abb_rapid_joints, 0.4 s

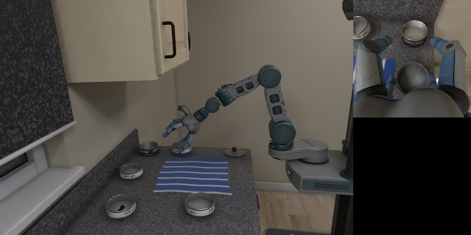R joints -20 22 7 118 -7 6 130, 735 81 83, 76 9 -65, -37 -76 -54, 135, tips 0 -74 160, 69 0 161, 0 81 158, -81 0 158. Torso joints 533. Base. Camera 415 1273 572, 23 -93 -29, -97 -23 -6
MoveAbsJ [-20.3,22.2,6.6,117.9,-6.9,6.1,129.7], vmax, fine, tool0;
g_MoveTo 135.2;
Set_thumb [0.0,-73.6,159.5];
Set_index [68.9,0.0,160.5];
Set_middle [0.0,80.6,158.3];
Set_ring [-80.6,0.0,158.3];
Set_torso [532.9];
Set_base [0.0,0.0,0.0];

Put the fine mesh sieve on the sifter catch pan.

MoveAbsJ [-19.0,19.8,10.3,102.6,-6.3,18.1,131.6], vmax, fine, tool0;
g_MoveTo 120.6;
Set_thumb [0.0,-73.5,159.0];
Set_index [68.6,0.0,160.2];
Set_middle [0.0,68.7,160.1];
Set_ring [-69.0,0.0,160.2];
